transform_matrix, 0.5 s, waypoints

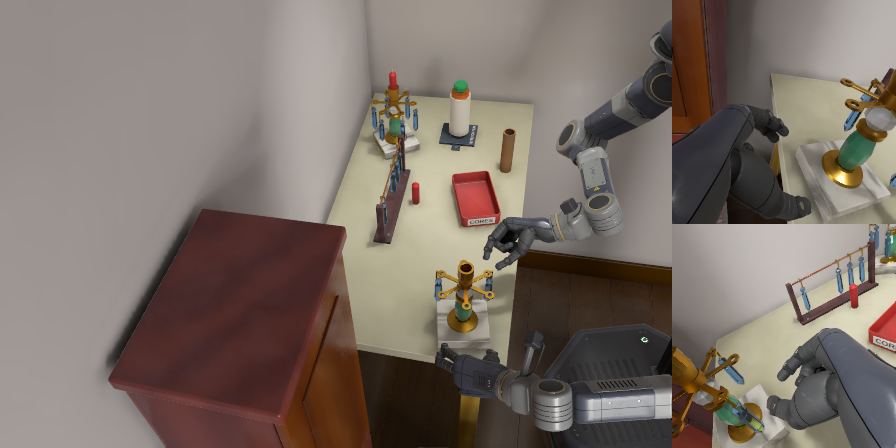R 457 -30 130, 70 46 -54, 55 -83 0, 10, tips 15 29 125, 16 64 126, 6 44 75, -10 40 66, -21 39 59. L 548 155 73, -4 -77 -64, -99 12 -9, 76, tips 15 -1 125, 24 -92 126, 6 -92 125, -10 -40 66, -21 -39 60. Base. Camera 724 829 1215, 5 -68 -73, -99 5 -11
right matrix: 0.454 0.551 0.700 0.457 0.300 -0.834 0.462 -0.030 0.839 0.001 -0.544 0.130; gripper: 0.010; thumb: 0.015 0.029 0.125; index: 0.016 0.064 0.126; middle: 0.006 0.044 0.075; ring: -0.010 0.040 0.066; little: -0.021 0.039 0.059
left matrix: -0.143 -0.989 -0.037 0.548 -0.632 0.120 -0.766 0.155 0.762 -0.086 -0.642 0.073; gripper: 0.076; thumb: 0.015 -0.001 0.125; index: 0.024 -0.092 0.126; middle: 0.006 -0.092 0.125; ring: -0.010 -0.040 0.066; little: -0.021 -0.039 0.060
base: 0.000 0.000 0.000

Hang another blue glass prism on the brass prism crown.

right matrix: 0.539 0.117 0.834 0.518 0.061 -0.993 0.100 -0.213 0.840 -0.003 -0.543 0.127; thumb: 0.016 0.028 0.125; index: 0.015 0.064 0.126; ring: -0.010 0.040 0.065; little: -0.022 0.039 0.059
left matrix: -0.142 -0.989 -0.037 0.548 -0.632 0.119 -0.766 0.155 0.762 -0.086 -0.642 0.073; index: 0.024 -0.091 0.126; middle: 0.007 -0.092 0.126
